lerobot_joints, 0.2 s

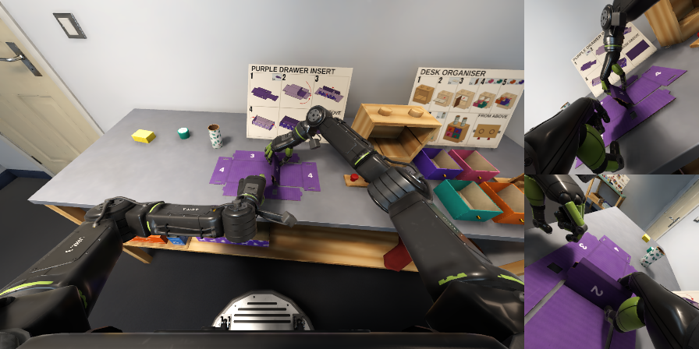R joints 69 17 -57 52 92 -76 -60, 592 -68 16, -1 4 -100, 9 100 4, 16, tips 16 42 121, 21 71 125, 4 74 125, -12 94 122, -28 73 109. L joints 57 25 -85 127 1 -95 82, 433 7 27, 37 -6 -93, -92 12 -37, 22, tips 16 -21 106, 17 -72 107, 6 -43 74, -10 -40 67, -21 -39 60. Torso joints 312. Base. Head 0 48. Camera 101 0 499, 67 0 -74, 0 -100 0
{"right_j1.pos": 68.5, "right_j2.pos": 17.4, "right_j3.pos": -57.4, "right_j4.pos": 52.3, "right_j5.pos": 91.7, "right_j6.pos": -76.2, "right_j7.pos": -59.7, "right_grip.pos": 16, "right_thumb_x.pos": 16.2, "right_thumb_y.pos": 41.8, "right_thumb_z.pos": 120.8, "right_index_x.pos": 21.0, "right_index_y.pos": 71.4, "right_index_z.pos": 124.8, "right_middle_x.pos": 3.9, "right_middle_y.pos": 73.5, "right_middle_z.pos": 124.5, "right_ring_x.pos": -12.5, "right_ring_y.pos": 93.6, "right_ring_z.pos": 121.5, "right_little_x.pos": -28.0, "right_little_y.pos": 72.6, "right_little_z.pos": 109.2, "left_j1.pos": 56.6, "left_j2.pos": 24.9, "left_j3.pos": -84.7, "left_j4.pos": 127.0, "left_j5.pos": 0.8, "left_j6.pos": -95.3, "left_j7.pos": 81.9, "left_grip.pos": 22, "left_thumb_x.pos": 16.4, "left_thumb_y.pos": -21.2, "left_thumb_z.pos": 106.3, "left_index_x.pos": 16.7, "left_index_y.pos": -72.2, "left_index_z.pos": 107.2, "left_middle_x.pos": 6.4, "left_middle_y.pos": -43.4, "left_middle_z.pos": 74.3, "left_ring_x.pos": -9.6, "left_ring_y.pos": -40.0, "left_ring_z.pos": 66.5, "left_little_x.pos": -21.3, "left_little_y.pos": -38.6, "left_little_z.pos": 59.9, "t1.pos": 311.7, "forward.pos": 0.0, "left.pos": 0.0, "turn_left.pos": 0.0, "pan.pos": 0.0, "tilt.pos": 48.0}

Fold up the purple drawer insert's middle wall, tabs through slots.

{"right_j1.pos": 68.0, "right_j2.pos": 17.2, "right_j3.pos": -57.7, "right_j4.pos": 52.0, "right_j5.pos": 91.2, "right_j6.pos": -75.8, "right_j7.pos": -60.1, "right_grip.pos": 1, "right_thumb_x.pos": 16.1, "right_thumb_y.pos": 47.0, "right_thumb_z.pos": 119.0, "right_index_x.pos": 21.0, "right_index_y.pos": 66.6, "right_index_z.pos": 123.9, "right_middle_x.pos": 3.8, "right_middle_y.pos": 72.9, "right_middle_z.pos": 124.7, "right_ring_x.pos": -12.5, "right_ring_y.pos": 90.6, "right_ring_z.pos": 121.5, "right_little_x.pos": -28.0, "right_little_y.pos": 71.3, "right_little_z.pos": 109.2, "left_j1.pos": 56.6, "left_j2.pos": 24.9, "left_j3.pos": -84.7, "left_j4.pos": 126.8, "left_j5.pos": 0.9, "left_j6.pos": -95.2, "left_j7.pos": 81.9, "left_grip.pos": 23, "left_thumb_x.pos": 16.3, "left_thumb_y.pos": -21.1, "left_thumb_z.pos": 106.4, "left_index_x.pos": 16.5, "left_index_y.pos": -72.3, "left_index_z.pos": 107.2, "left_middle_x.pos": 6.0, "left_middle_y.pos": -43.7, "left_middle_z.pos": 74.1, "left_ring_x.pos": -9.7, "left_ring_y.pos": -39.5, "left_ring_z.pos": 66.1, "left_little_x.pos": -21.2, "left_little_y.pos": -38.5, "left_little_z.pos": 60.0, "t1.pos": 311.6, "forward.pos": -0.1, "left.pos": 0.0, "turn_left.pos": 0.0, "pan.pos": -0.1, "tilt.pos": 48.0}
